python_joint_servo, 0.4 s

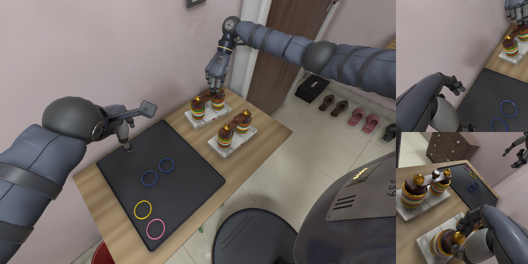R joints 63 26 -50 48 91 -95 -93, 606 -214 133, 0 0 -100, -31 95 0, 28, tips 15 25 125, 24 69 126, 6 68 125, -10 40 66, -21 40 59. L joints 91 59 -93 114 70 -57 36, 539 199 253, 0 0 -100, -90 43 0, 64, tips 15 -7 124, 24 -86 126, 6 -86 126, -10 -40 66, -21 -38 59. Torso joints 752. Base. Camera 209 222 645, 45 -35 -82, -65 -76 -3
right.servo_j([1.101, 0.459, -0.865, 0.836, 1.590, -1.666, -1.631])
right.gripper.move(0.028)
right.move_thumb(0.015, 0.025, 0.125)
right.move_index(0.024, 0.069, 0.126)
right.move_middle(0.006, 0.068, 0.125)
right.move_ring(-0.010, 0.040, 0.066)
right.move_little(-0.021, 0.040, 0.059)
left.servo_j([1.596, 1.036, -1.617, 1.989, 1.214, -0.991, 0.624])
left.gripper.move(0.064)
left.move_thumb(0.015, -0.007, 0.124)
left.move_index(0.024, -0.086, 0.126)
left.move_middle(0.006, -0.086, 0.126)
left.move_ring(-0.010, -0.040, 0.066)
left.move_little(-0.021, -0.038, 0.059)
torso.move(0.752)
base.move(0.000, 0.000, 0.000)

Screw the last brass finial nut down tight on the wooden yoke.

right.servo_j([1.101, 0.459, -0.865, 0.837, 1.588, -1.665, -1.629])
right.gripper.move(0.017)
right.move_thumb(0.015, 0.031, 0.125)
right.move_index(0.024, 0.063, 0.126)
right.move_middle(0.006, 0.063, 0.125)
right.move_little(-0.021, 0.040, 0.060)
left.move_thumb(0.014, -0.007, 0.124)
left.move_index(0.023, -0.086, 0.126)
left.move_ring(-0.010, -0.040, 0.065)
left.move_little(-0.020, -0.039, 0.058)
